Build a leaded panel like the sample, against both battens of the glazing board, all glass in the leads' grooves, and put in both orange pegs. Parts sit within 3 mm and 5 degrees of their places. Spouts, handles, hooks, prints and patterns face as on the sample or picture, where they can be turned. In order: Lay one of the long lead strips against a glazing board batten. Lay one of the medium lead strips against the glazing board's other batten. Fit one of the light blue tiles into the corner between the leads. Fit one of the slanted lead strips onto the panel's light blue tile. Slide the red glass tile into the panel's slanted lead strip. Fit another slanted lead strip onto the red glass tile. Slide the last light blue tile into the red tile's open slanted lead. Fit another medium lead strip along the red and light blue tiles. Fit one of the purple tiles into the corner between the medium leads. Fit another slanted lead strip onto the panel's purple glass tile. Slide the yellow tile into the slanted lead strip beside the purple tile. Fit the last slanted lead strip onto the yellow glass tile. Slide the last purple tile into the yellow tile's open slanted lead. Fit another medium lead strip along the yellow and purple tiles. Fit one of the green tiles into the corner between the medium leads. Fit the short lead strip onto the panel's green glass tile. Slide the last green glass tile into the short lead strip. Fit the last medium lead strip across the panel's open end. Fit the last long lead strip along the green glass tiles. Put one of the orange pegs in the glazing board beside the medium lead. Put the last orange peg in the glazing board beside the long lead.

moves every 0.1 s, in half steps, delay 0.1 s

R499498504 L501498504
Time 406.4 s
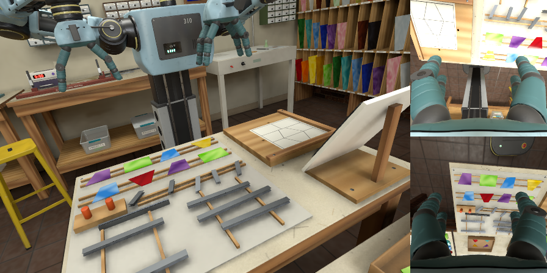C525 R423517393500600500587500549112t519434631i519566631m481566631r481434631e359474433 L509515406500600500413500451112t519566631i519434631m481434631r481566631e555472466

B504502505
B515506518
B528512534
B537517545
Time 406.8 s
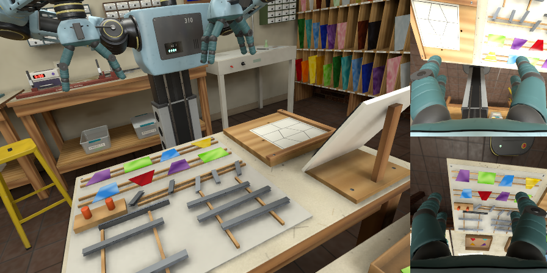C525 R428517390501600500585499552112t519434631i519566631m481566631r481434631e363474429 L515514406501600500415501448112t519566631i519434631m481434631r481566631e558472466

R518502493 L516506493 B538518547
B533515540
B522509527
hold
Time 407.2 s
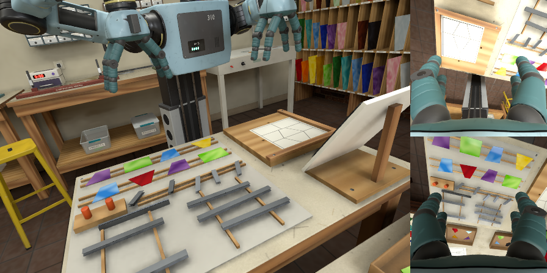C525 R462518376499600501578500562112t519434631i519566631m481566631r481434631e388474407 L545516402499600501422500437112t519566631i519434631m481434631r481566631e577472470

hold
hold
hold
hold
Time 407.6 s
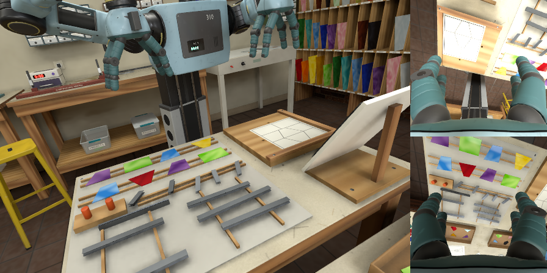C525 R459517377501600500578500563112t519434631i519566631m481566631r481434631e390473406 L542515404501600500422500437112t519566631i519434631m481434631r481566631e579472471

hold
hold
hold
hold
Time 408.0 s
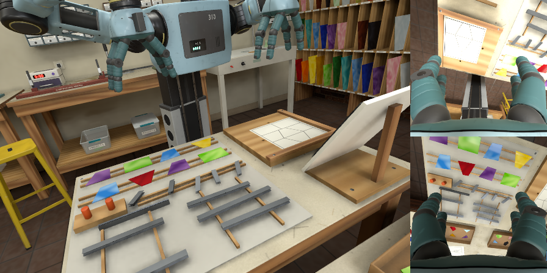C525 R461517376500600500578500563112t519434631i519566631m481566631r481434631e391474405 L544516403500600501423500437112t519566631i519434631m481434631r481566631e579472471

R497498504
hold
hold
hold
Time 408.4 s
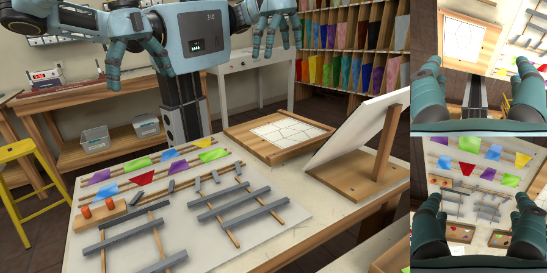C525 R461517376500600500578500563112t519434631i519566631m481566631r481434631e391474405 L544515403500600500422500437112t519566631i519434631m481434631r481566631e579472470

hold
hold
hold
hold
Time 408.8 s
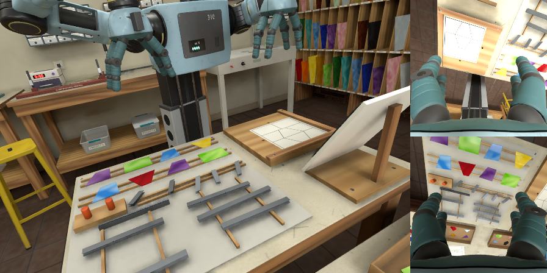C525 R461517376500600500578500563112t519434631i519566631m481566631r481434631e391474405 L544515403500600500422500437112t519566631i519434631m481434631r481566631e579472471

hold
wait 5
R501500504500500498500
R509502506503496495500
R523506507507492485500e501506496
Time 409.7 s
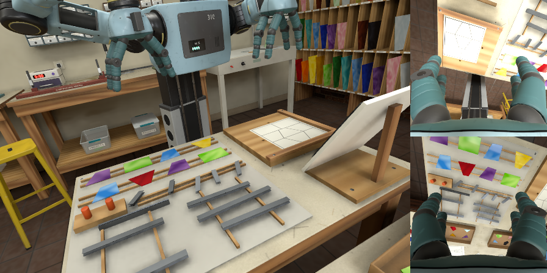C525 R461517376501600501578499563112t519434631i519566631m481566631r481434631e391474405 L544515403500600500422500437112t519566631i519434631m481434631r481566631e579472470

R541510508513486474500e501508494
R559512510518482461500e499514494
R578510510521480447500e500520492
R595504507521478435500e498524491
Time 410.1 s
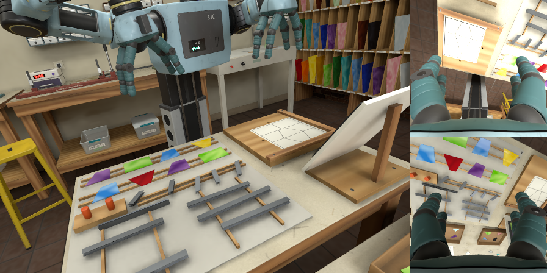C525 R466519377512599507573487567112t519434631i519566631m481566631r481434631e391475404 L544515403500600500422500437112t519566631i519434631m481434631r481566631e579472470

R608494500518480422500e500528490
R619480486514486409500e500534488
R624466462508496400500e500536488
R622456431501510394500e503540484
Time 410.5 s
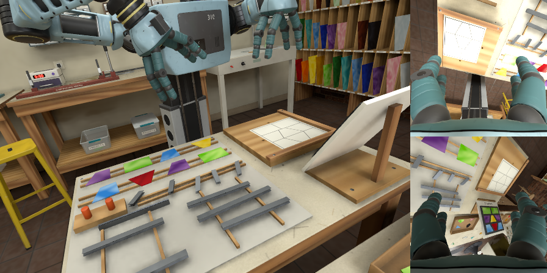C525 R483519377546586521553454571112t519434631i519566631m481566631r481434631e391479402 L544515403500600500422500437112t519566631i519434631m481434631r481566631e579472471

R609452394491528392500
R586454350480548398500
R547468310465568409500
R505482287453578431500
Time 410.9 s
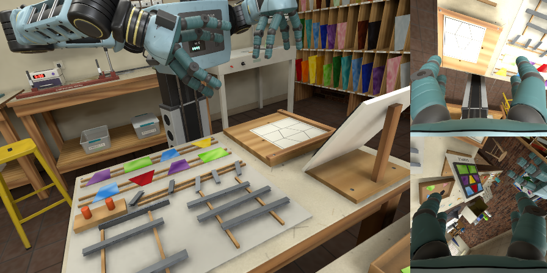C525 R504510359591541509524432569112t519434631i519566631m481566631r481434631e392486400 L544515403500600500422500437112t519566631i519434631m481434631r481566631e579472471

R468498287441582457500
R438512302436578485500
R419524318439576508500
R405540325452578525500
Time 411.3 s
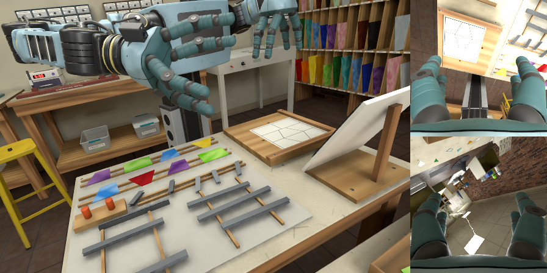C525 R499509325592514463539448576112t519434631i519566631m481566631r481434631e393491398 L544515403500600500422500437112t519566631i519434631m481434631r481566631e579472471

R403560337484584527500
R418580361527586518500
R443606399573584503500
R464626438608580491500
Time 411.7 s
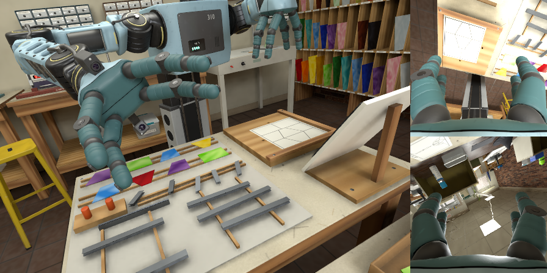C525 R484518298565520426573458553112t519434631i519566631m481566631r481434631e395496395 L544515403500600500422500437112t519566631i519434631m481434631r481566631e579472471

R471628474624576491500e572532449
R470616506627570495500e578520449
R472592539624558503500
R482564570619544506500
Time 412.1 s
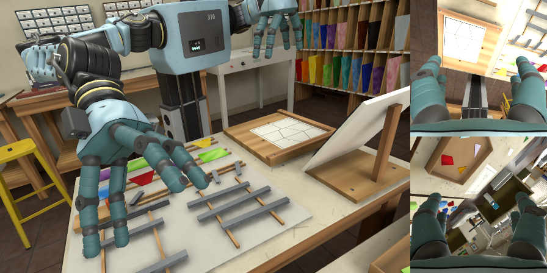C525 R477539292536565433579441485112t519434631i519566631m481566631r481434631e405501388 L544515403500600500422500437112t519566631i519434631m481434631r481566631e579472471

R497534595615530505500
R509510608609520504500
R509494604599518506500
R499498575580526510500
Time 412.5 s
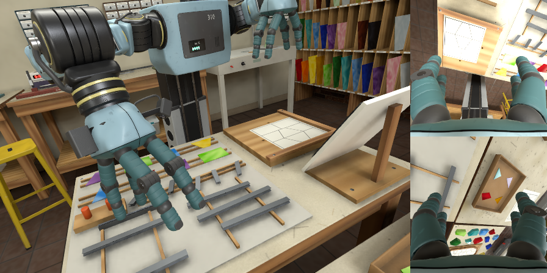C525 R476546307526594478574466442112t519434631i519566631m481566631r481434631e416502382 L544515403500600500422500437112t519566631i519434631m481434631r481566631e579472471

R478516530555540519500e580506478
R461538492531550527500e577518483
R451552472512552531500e564520488
R451554472502548531500e548522494
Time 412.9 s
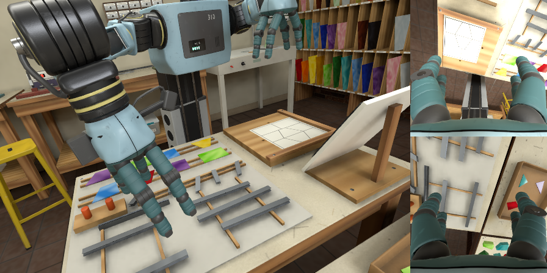C525 R472550311515599503561493421112t519434631i519566631m481566631r481434631e427503378 L544515403500600500422500437112t519566631i519434631m481434631r481566631e579472471

R456548477497538526500e535520497
R466534485496528520500
R477520491495518513500
R488510498
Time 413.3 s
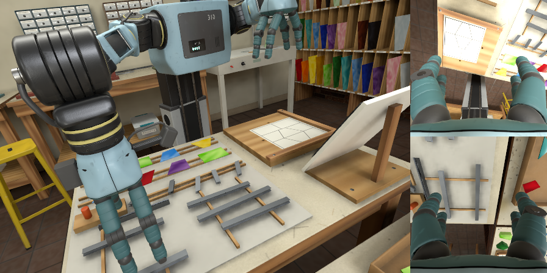C525 R465557307503600501544500410112t519434631i519566631m481566631r481434631e433506377 L544515403500600500422500437112t519566631i519434631m481434631r481566631e579472471

hold
R497500504
hold
hold
hold
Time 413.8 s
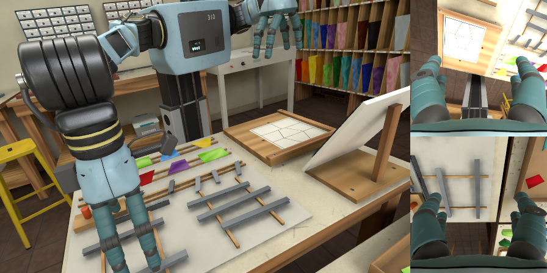C525 R464558307500600500541500409112t519434631i519566631m481566631r481434631e433506377 L544515403500600500422500437112t519566631i519434631m481434631r481566631e579472471

hold
hold
R500496508
hold
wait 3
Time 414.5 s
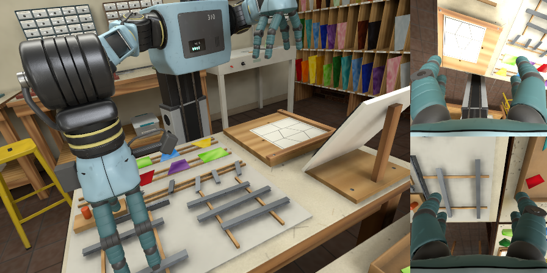C525 R464558307500600500541500409112t519434631i519566631m481566631r481434631e432506378 L544515403500600500422500437112t519566631i519434631m481434631r481566631e579472471

R499510504t500509500i500491500m500491500r500509500 L511506515500504500500
R499526504t500512500i500488500m500488500r500512500 L523514529500510500500
R499550504t500511500i500489500m500489500r500511500 L543526552500520500500
R501572504t500511499i500489499m500489499r500511499 L563538572500530500500
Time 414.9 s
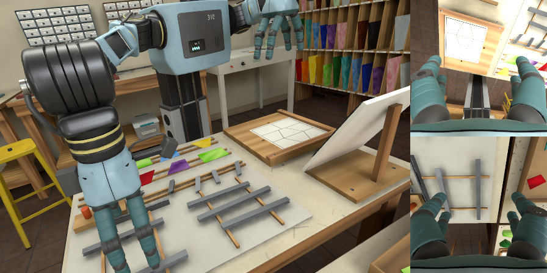C525 R464560307500600500541500409102t519441632i519559632m481559632r481441632e433507378 L545516405500600500421500438112t519566631i519434631m481434631r481566631e581472472

R501584504500500500500t500511500i500489500m500489500r500511500 L583552592500540500500
R499586506t500511495i500489497m500489497r500511497 L598562610500548500500
R499572506t500513487i500488489m500488489r500512489 L606568622500552500500
R499554506t500516483i500486485m500486485r500514485 L609570626502554500500
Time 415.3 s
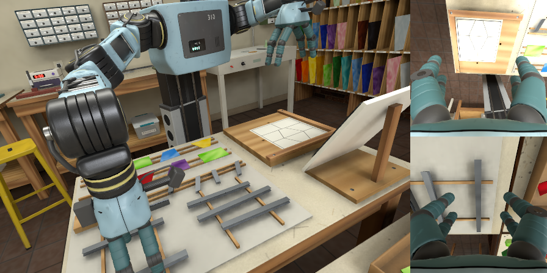C525 R464574307500600501541500409072t519457629i519545630m481545630r481455630e435511378 L559525419500600499409500458112t519566631i519434631m481434631r481566631e592477485

R499532504t500514485i500485484m500485484r500515484 L609570628502554500500
Rt500510489i500488487m500488487r500512487 L609572628502554500500e535542648
Rt500508494i500491491m500491491r500509491 L611572629502554498500
Rt500508497i500492494m500492494r500508494 L611572629502554498500
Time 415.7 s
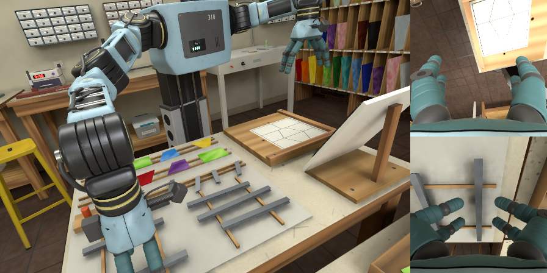C525 R464579307500600500541500409041t519473612i519530615m481530615r481470615e437514379 L574535436500600499402499482112t519566631i519434631m481434631r481566631e602485508

Rt500503499i500492497m500492497r500508497 L611572629502556498500
Rt500504500i500497499m500497499r500503499 L609572626502554498500
Rt500501499i500498499m500498499r500502499 L599566614500550500500
Rt500504498i500495497m500496497r500504497 L587556602500542500500
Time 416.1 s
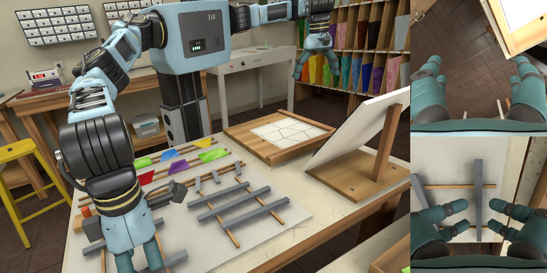C525 R464579307500600500541500409026t519480609i519522609m481522609r481478609e437514379 L594548458500600500401500516112t519566631i519434631m481434631r481566631e602491532

Rt500501500i500499500m500499500r500501500 L568542579500532498500
Rt500503499i500495498m500495498r500505498 L548530557502524498500
Rt500506497i500491495m500491495r500509495 L528518534
Rt500499501i500500501m500500501r500500501
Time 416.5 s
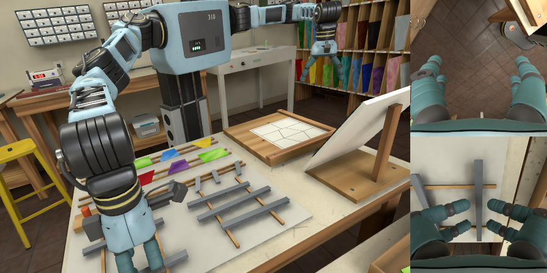C525 R464579308500600500541500409021t519482608i519519608m481519608r481481608e437514379 L604554469499600499405500532112t519566631i519434631m481434631r481566631e598494546

hold
hold
R499498504
hold
hold
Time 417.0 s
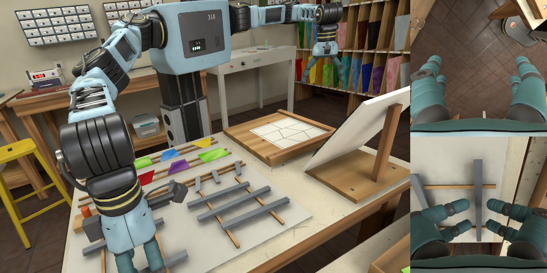C525 R464579308500600500541500409022t519481609i519519609m481519609r481481609e437514379 L606555471500600500406500535112t519566631i519434631m481434631r481566631e598494547

hold
hold
L498498502
R498500502
hold
hold
R500498502
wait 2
R496506501
R492514500
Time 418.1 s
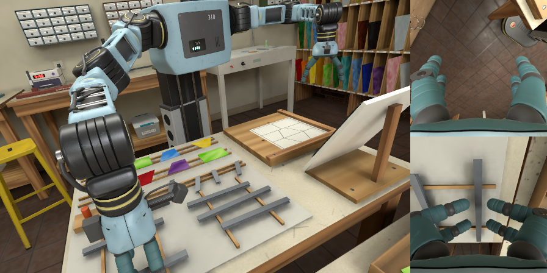C525 R464579307500600500541500409022t519481609i519519609m481519609r481481609e438514379 L606555471500600500406500535112t519566631i519434631m481434631r481566631e598494547

R488522500
R488526498
R490526498
R494522501
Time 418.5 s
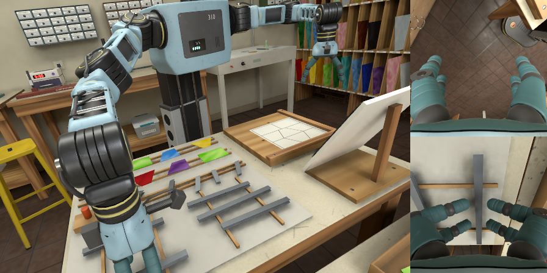C525 R463582307500600500541500409022t519481609i519519609m481519609r481481609e439514379 L606555471500600500406500535112t519566631i519434631m481434631r481566631e598494547

R495514503
hold
R499502504
hold
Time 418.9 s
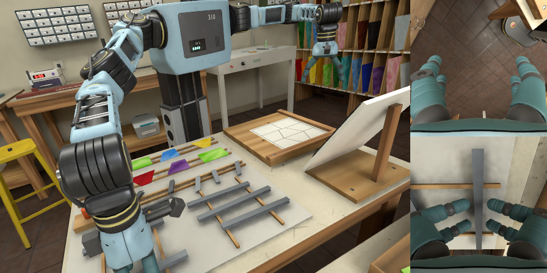C525 R462586307500600500541500409022t519481609i519519609m481519609r481481609e441515379 L606555471500600500406500535112t519566631i519434631m481434631r481566631e598494547

hold
hold
Rt500505500i500495500m500495500r500505500
hold
Rt500505500i500495500m500495500r500505500
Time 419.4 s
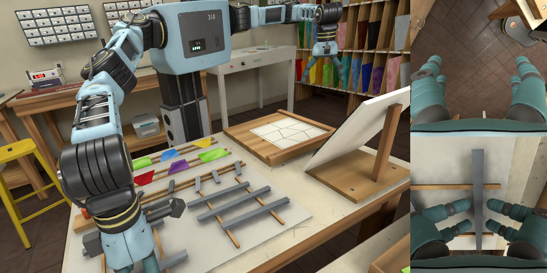C525 R462586307500600500541500409018t519483609i519517609m481517609r481483609e442515379 L606555471500600500406500535112t519566631i519434631m481434631r481566631e598494547

Rt500505500i500495500m500495500r500505500
Rt500505500i500495500m500495500r500505500
Rt500505500i500495500m500495500r500505500
Ri500495500m500495500r500505500
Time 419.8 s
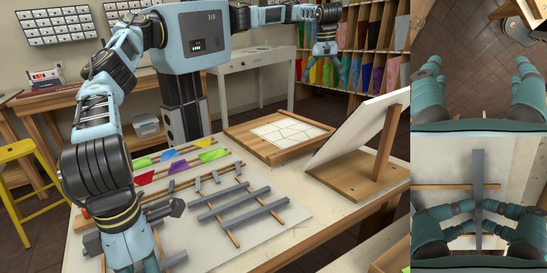C525 R462586307500600500541500409006t519489609i519511609m481512609r481488609e442515379 L606555471500600500406500535112t519566631i519434631m481434631r481566631e598494547

Rt500501499i500499499m500499499r500501499
Rt500502498i500497498m500498498r500502498
Rt500504498i500495497m500496497r500504497
Rt500504498m500495497r500505497
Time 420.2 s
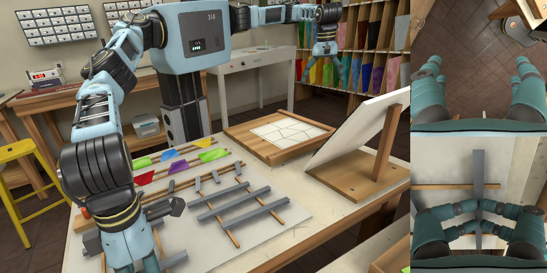C525 R463585307500600500541500409002t519491609i519509608m481509608r481491608e442515379 L606555471500600500406500535112t519566631i519434631m481434631r481566631e598494547

Rm500496498r500504498
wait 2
R498486502
R501470504
R514450521
R530440545
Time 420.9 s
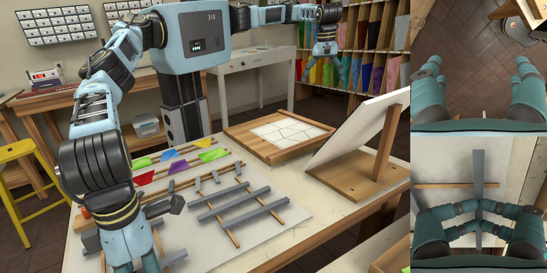C525 R463583307500600500541500409000t519492608i519508609m481508608r481492608e441515379 L606555471500600501406499535112t519566631i519434631m481434631r481566631e598494547

R555450583
R575466613
R591482635e443512517
R599488645e463510513
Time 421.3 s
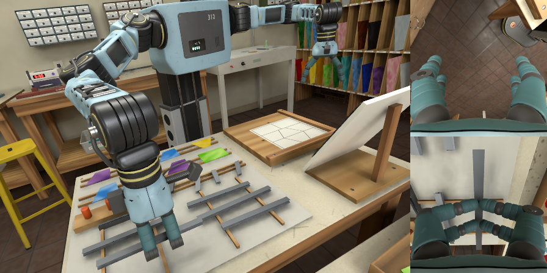C525 R472576318500600499541499409000t519492609i519508609m481508608r481492608e428516381 L606555471500600500406500535112t519566631i519434631m481434631r481566631e598494547

R600492649e482510509
R602494649
R603494647
R605494646
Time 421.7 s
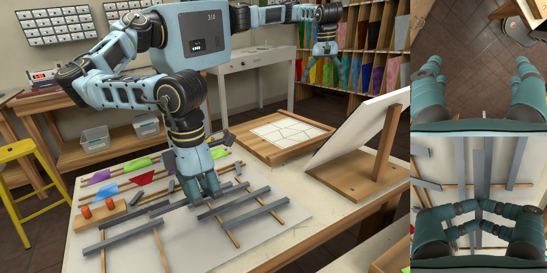C525 R488575341499600499541499409000t519492609i519508609m481508608r481492608e423517383 L606555471500600501406499535112t519566631i519434631m481434631r481566631e598494547

R608494642
R612496639
R618498634
R623500629e605532505
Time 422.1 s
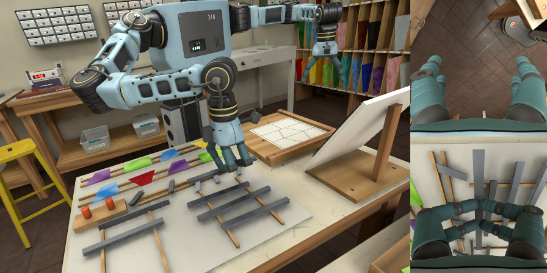C525 R506574363500600499541500409000t519492609i519508609m481508608r481492608e430522383 L606555471500600501406500535112t519566631i519434631m481434631r481566631e598494547

R628502624
R631504617
R635506609
R638508604
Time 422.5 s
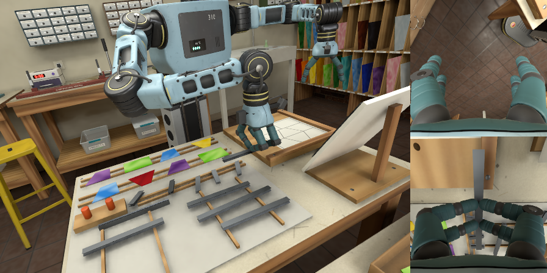C525 R526575382499600500541500409000t519492609i519508609m481508608r481492608e448527384 L606555471500600501406500535112t519566631i519434631m481434631r481566631e598494547

R641510598
R640512592
R631512580
R613512568
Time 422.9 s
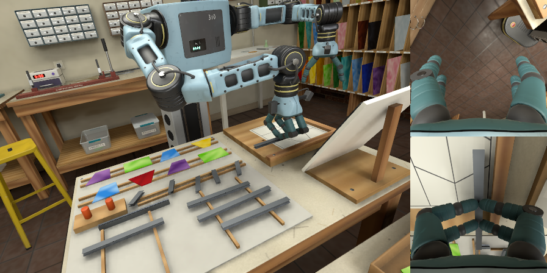C525 R546577395499600500541501409000t519492609i519508609m481508608r481492608e470529392 L606555471500600500406500535112t519566631i519434631m481434631r481566631e598494547

R586508550
R558506536
R533502519
hold
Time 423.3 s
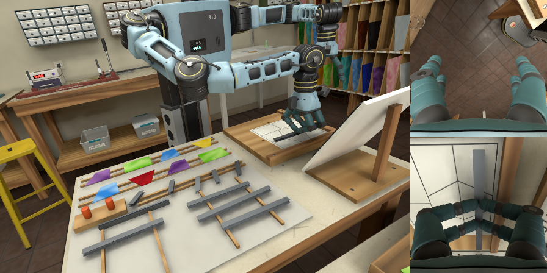C525 R563579405499600500541500409000t519492609i519508609m481508608r481492608e486526401 L606555471500600500406500535112t519566631i519434631m481434631r481566631e598494547

hold
hold
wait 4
R494498499
Re503494496
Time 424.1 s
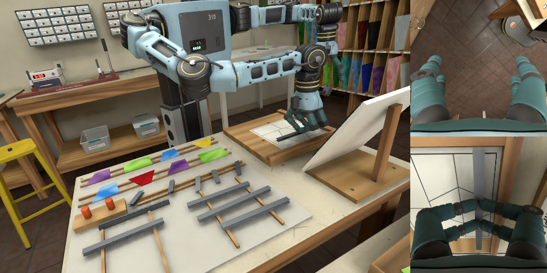C525 R565579405500600500541500409000t519492609i519508609m481508608r481492608e488526403 L606555471500600500406499535112t519566631i519434631m481434631r481566631e598494547

hold
hold
hold
hold
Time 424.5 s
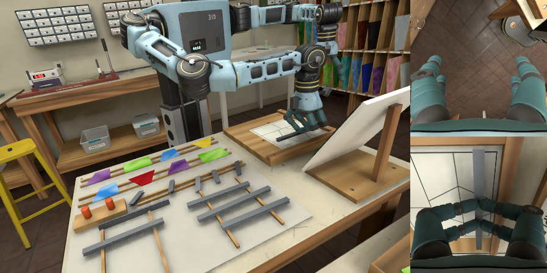C525 R564579405500600500541500409000t519492609i519508609m481508608r481492608e488525402 L606555471500600500406499535112t519566631i519434631m481434631r481566631e598494547

R498510500
R498520500500498500500
R500524500
R504520503
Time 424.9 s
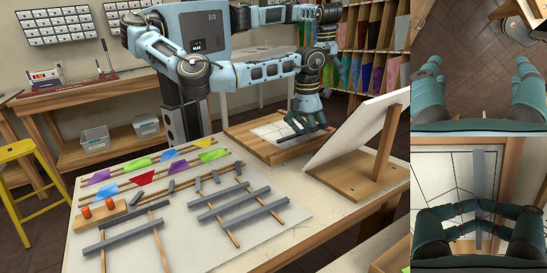C525 R564581405500600500542500409000t519492609i519508609m481508608r481492608e488526402 L606555471500600500406500535112t519566631i519434631m481434631r481566631e598494547

R505516503
R505514505
hold
hold
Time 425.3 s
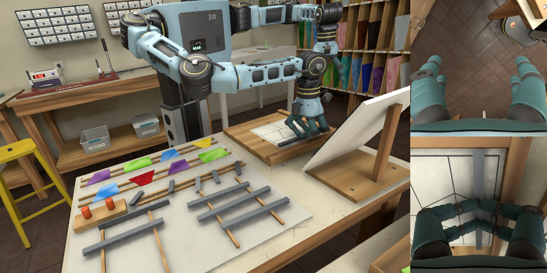C525 R566583405500600500542500409000t519492609i519508609m481508608r481492608e489526404 L606555471500600500406500535112t519566631i519434631m481434631r481566631e598494547

hold
hold
R498498500
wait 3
Rt500502499i500496497r500503498
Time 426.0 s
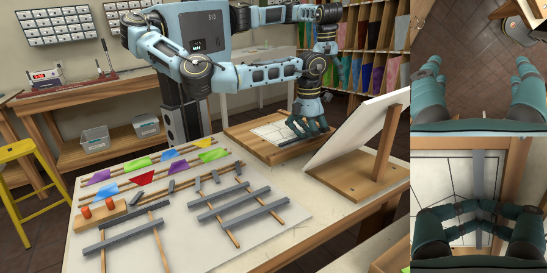C525 R566584405500600500542500409000t519492608i519508609m481508608r481492608e489526404 L606555471500600500406499535112t519566631i519434631m481434631r481566631e598494547

Rt500501499i500498499m500498499r500501499
Rt500499500i500501500m500501500r500499500
Rt500497500i500503500m500503500r500497500
Rt500495500i500505500m500505500r500495500
Rt500487500i500513500m500513500r500487500
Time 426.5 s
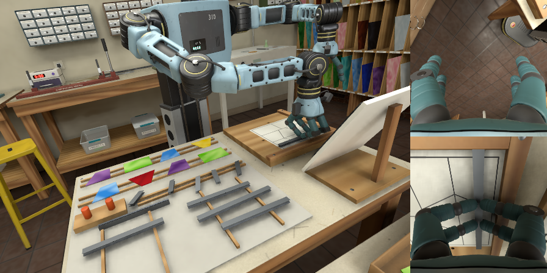C525 R566583405500600500542500409003t519490609i519510609m481510608r481490608e489526404 L606555471500600500406500535112t519566631i519434631m481434631r481566631e598494547

hold
hold
Ri500504500m500504500r500496500
hold
